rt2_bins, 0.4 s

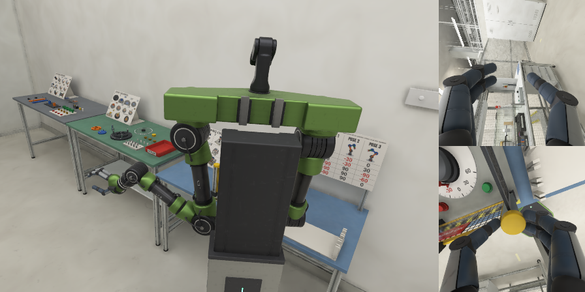R 496 -168 1024, -2 -4 -100, -76 -65 4, 36, tips 0 -27 145, 12 26 146, -12 27 145. L 181 660 1175, 22 97 -7, -2 -7 -100, 49, tips 0 34 146, 12 -33 146, -12 -32 146. Base. Camera -816 107 1842, 91 1 -41, 4 -100 6

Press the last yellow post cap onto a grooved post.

0 128 128 141 128 128 128 139 128 120 129 128 135 129 128 136 129 128 128 128 128 128 128 155 128 128 128 128 128 128 128 128 128 128 128 128
